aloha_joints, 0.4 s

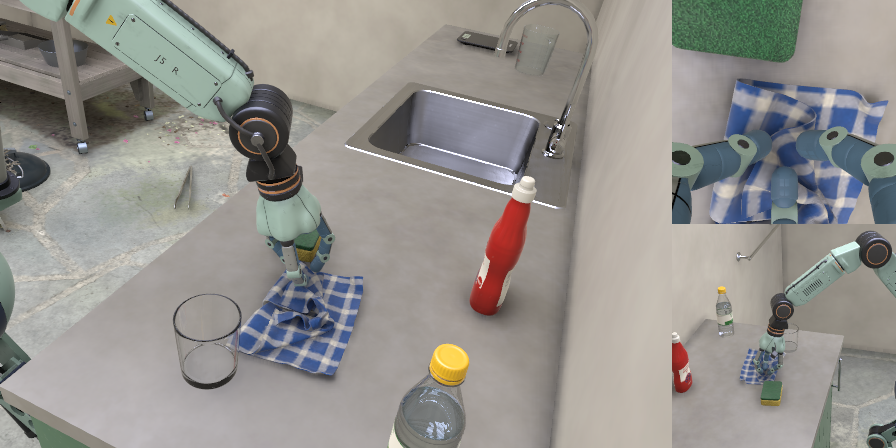R joints -23 22 95 0 38 34, 511 241 946, 23 16 -96, 96 -20 19, 19, tips 0 -18 146, 15 9 146, -15 9 146. Torso joints 218. Camera 759 -344 1469, -28 78 -56, 91 40 11
[-0.409, 0.386, 1.656, -0.008, 0.661, 0.586, 0.14, 0.000, -0.018, 0.146, 0.015, 0.009, 0.146, -0.015, 0.009, 0.146, 0.218]

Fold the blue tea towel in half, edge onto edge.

[-0.409, 0.415, 1.675, -0.012, 0.611, 0.595, 0.10, 0.000, -0.014, 0.144, 0.011, 0.006, 0.144, -0.011, 0.006, 0.144, 0.218]
